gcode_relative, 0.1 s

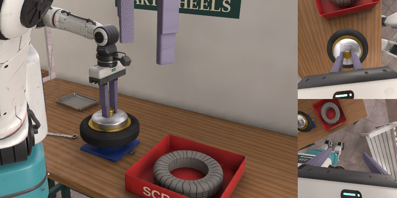R 280 -276 492, 0 0 -100, 0 -100 0, 128. L 399 234 137, 1 0 -100, -87 -50 -1, 31. Base. Camera 54 -747 620, 41 82 -39, 90 -44 1

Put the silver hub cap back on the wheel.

T2 G91 G1 X0.0 Y0.0 Z0.0 A0.0 B0.0 C0.0 S60.5
